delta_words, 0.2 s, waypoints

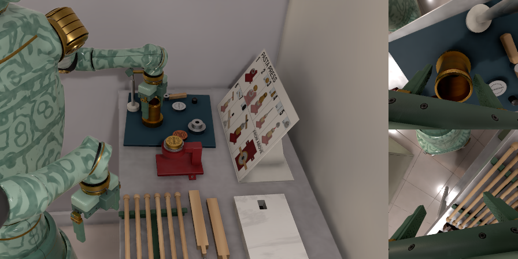R -171 890 724, 0 100 0, 54 0 84, 110. L -78 972 1293, 0 100 0, 50 0 87, 78. Base. Camera 1039, 4 63 77, 100 -7 0

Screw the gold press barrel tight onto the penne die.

R right 0 L right 0 tipaway 0 B500500500
